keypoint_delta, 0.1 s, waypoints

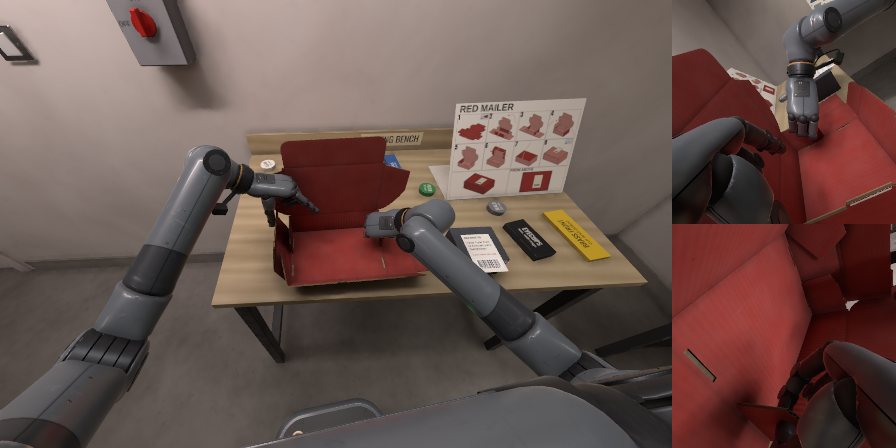R 122 579 461, 12 81 57, -99 8 9, 0, tips 18 32 106, 24 47 106, 6 45 63, -14 43 57. L -109 471 430, 23 97 4, -93 23 -27, 68, tips 17 9 123, 29 -105 124, 6 -44 75, -13 -40 67. Base. Head -10 50. Camera 619, 0 76 65, 100 0 0

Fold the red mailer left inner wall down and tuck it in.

R500511502502501496502502496t503519491i499482484m500500500r500500500 L469488500515500502504495499t499499500i500500500m500500500r500500499 B500500499 E500500
